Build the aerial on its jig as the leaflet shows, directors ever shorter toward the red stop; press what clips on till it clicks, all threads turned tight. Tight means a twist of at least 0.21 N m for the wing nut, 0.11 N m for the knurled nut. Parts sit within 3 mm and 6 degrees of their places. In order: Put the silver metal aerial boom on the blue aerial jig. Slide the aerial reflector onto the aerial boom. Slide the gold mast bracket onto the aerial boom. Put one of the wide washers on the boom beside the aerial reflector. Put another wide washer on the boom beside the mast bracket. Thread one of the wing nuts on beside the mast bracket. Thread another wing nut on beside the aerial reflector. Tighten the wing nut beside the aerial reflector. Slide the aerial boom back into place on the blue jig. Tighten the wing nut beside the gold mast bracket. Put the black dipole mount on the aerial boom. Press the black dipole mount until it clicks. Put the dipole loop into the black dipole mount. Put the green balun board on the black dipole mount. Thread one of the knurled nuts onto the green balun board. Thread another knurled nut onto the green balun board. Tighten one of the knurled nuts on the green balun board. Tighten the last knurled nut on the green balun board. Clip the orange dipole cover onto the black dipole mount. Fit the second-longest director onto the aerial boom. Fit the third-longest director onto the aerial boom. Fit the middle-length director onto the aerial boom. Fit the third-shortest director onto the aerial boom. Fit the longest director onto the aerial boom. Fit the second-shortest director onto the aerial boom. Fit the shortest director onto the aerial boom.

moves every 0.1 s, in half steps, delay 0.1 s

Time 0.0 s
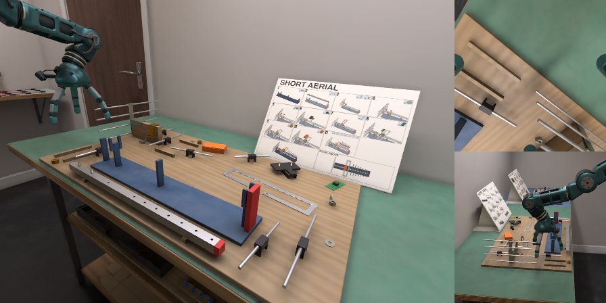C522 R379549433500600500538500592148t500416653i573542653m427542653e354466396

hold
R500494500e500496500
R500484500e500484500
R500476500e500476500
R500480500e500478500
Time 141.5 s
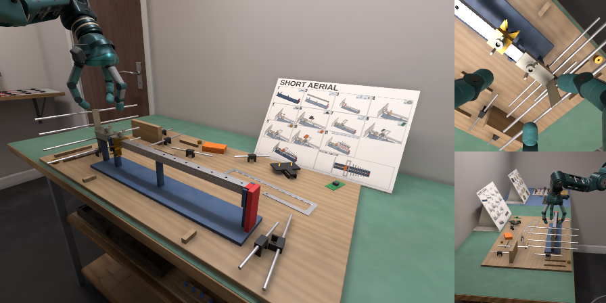C522 R419530398498600505407496537072t500449653i535520653m465520653e405480336

R501506494498484501500t500512500i489494500m511494500
R501504497501484502500t500512500i489494500m511494500
R502504499501484502500t500513500i489494500m511494500
R502504499501484502500t500513500i490494500m511494500
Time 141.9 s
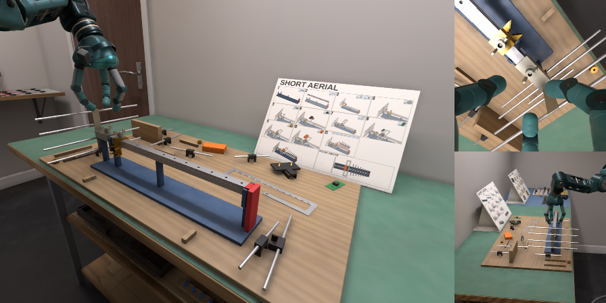C522 R419531397496600504403495525042t500464653i522513653m477513653e405482334

R503504501503484501500t500513500i495497500m505497500
R503504501503484501500t500513500i496498500m504497500
R502504499501482502500t500502499i496498498m504498498
R502504499502482503500t500504497i492495496m509495496
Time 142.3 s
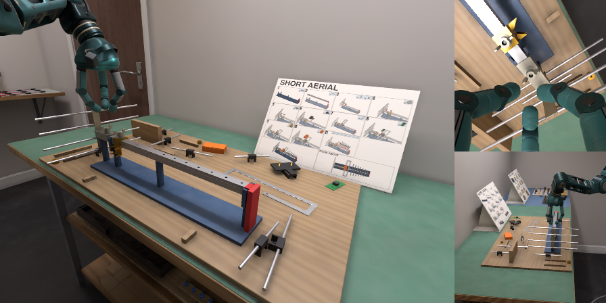C522 R419532397495600505401494512018t500480653i514508653m486508653e406485331

R503506501504484502500t500502500i499500500m501500500
R502506499503484501500t500505499i498499499m502499499
R500504500503482501500t500506498i495497497m505497497
R500504500503482501500t500500501i503501501m498501501
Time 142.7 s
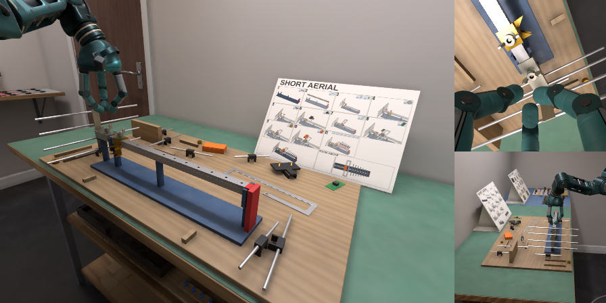C522 R420533397493600506400493499008t500485651i509505650m491505650e406487329

R503504501503482501500t500498501i502501501m498501501
R503504501504484502500t500501500i498499500m501499500
R503504501504484502500t500501501i503502502m497502502
R502506499503484501500t500501500i500500501m501500500
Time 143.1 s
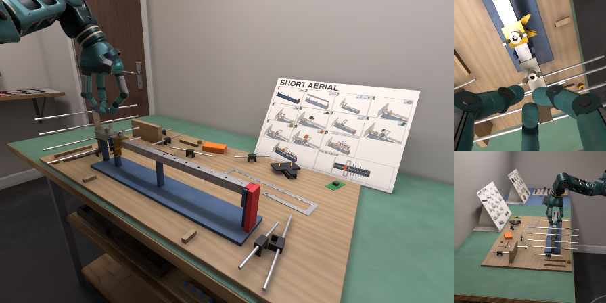C522 R420534397491599507401492487009t500485652i509505651m490506651e407489326

R502506499503482501500t500500501i504502502m496502502
R502504499503482501500m498501501
R503504501503484501500
R502504499504484502500
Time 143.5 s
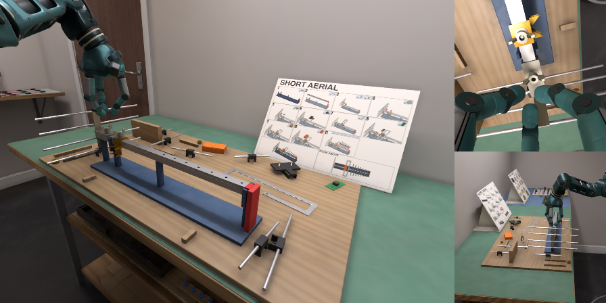C522 R420535397490599507403492476013t500485652i513507653m488507653e408490324

R500504500504484502500
R503506501503484501500
R503508501503486501500
R502510499503488501500
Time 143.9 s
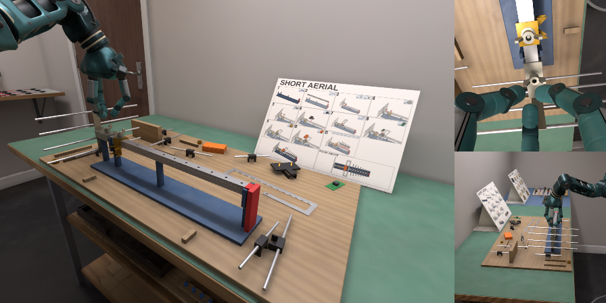C522 R421536397488599508407491465014t500485652i513508653m487507653e408492322

R500512500503490501500
R500512500503492501500
R502514499501492502500
R502514499500494500500
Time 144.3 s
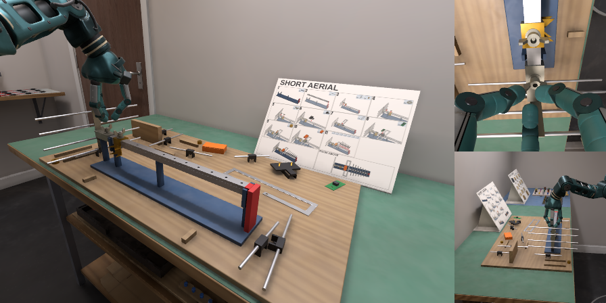C522 R421539397486599509410491458014t500485652i513508653m487507653e409493320

R500512500500496500500
hold
hold
hold
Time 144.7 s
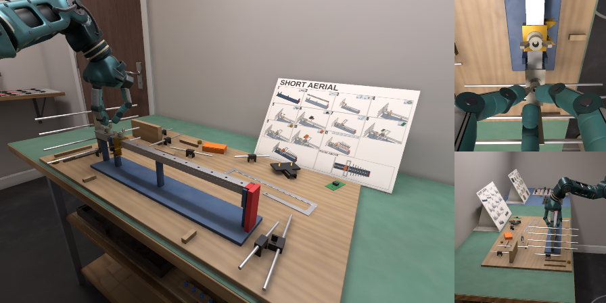C522 R421541397486599509411491456014t500485652i513508653m487507653e409493320

R502516499500506500500
R502532499498518501500
R501528497493546500500
R499510498486572497500
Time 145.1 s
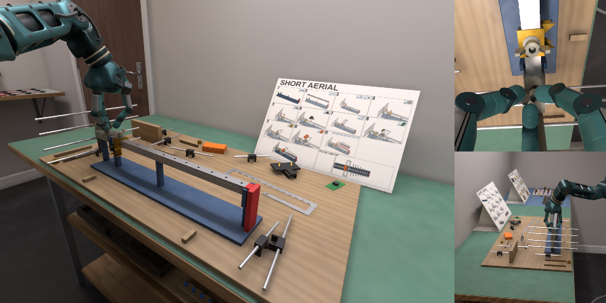C522 R421545397486599509407490464014t500485652i513508653m487507653e409493320

R498500497484588493500
R496498498482590490500
R498498497484590489500m500500499
R496496498489584490500i500500499
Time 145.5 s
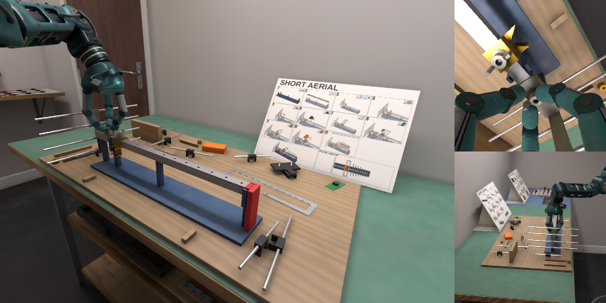C522 R421545396496600503404495526015t500485652i514508653m486508653e407485331

R499482498m501499499
R501468502500504500500
R499474506503460505500m502499499
R497490507508428509500
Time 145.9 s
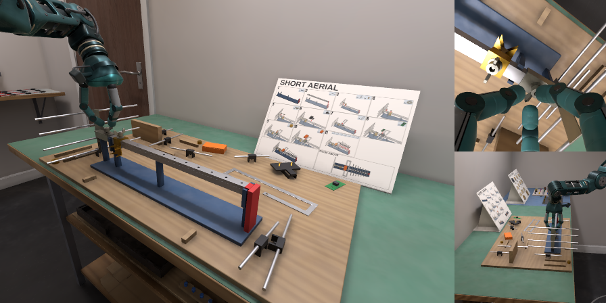C522 R421541396499600502412498548015t500485653i514508652m486508652e406478338

R496498505518414514500
R498498504526414519500m500500501
R496496500532414520500
R494496499536414515500
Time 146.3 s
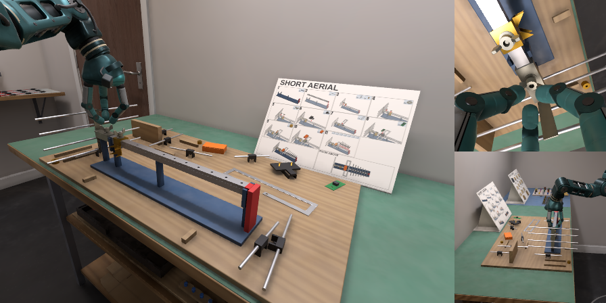C522 R419540398484598510402485489015t500485653i513508652m487508652e408489326

R492498495530416503500i500500501
R492502495520422487500
R494518499510450486500
R498534501502486496500
